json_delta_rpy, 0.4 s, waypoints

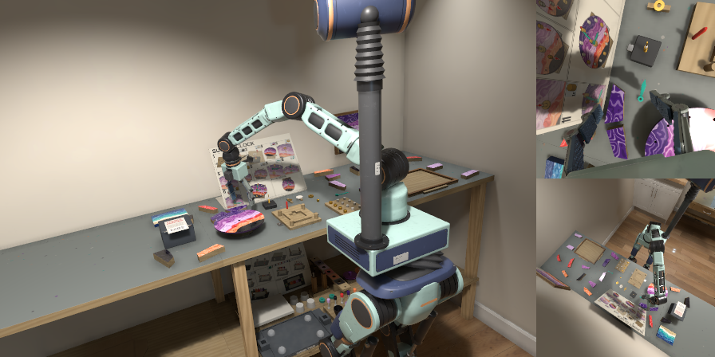R 636 263 64, 16 -14 -98, -88 -46 -8, 101. Base. Camera -759 670 648, 88 -34 -33, -39 -91 -11

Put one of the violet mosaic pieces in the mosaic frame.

{"arm": {"position": {"x": 6.2, "y": 19.9, "z": -2.0}, "rotation": {"roll": -3.4, "pitch": 0.6, "yaw": 35.1}, "grip": 0.81}, "base": {"forward": 0.0, "left": 0.1, "turn_left": 0.0}}
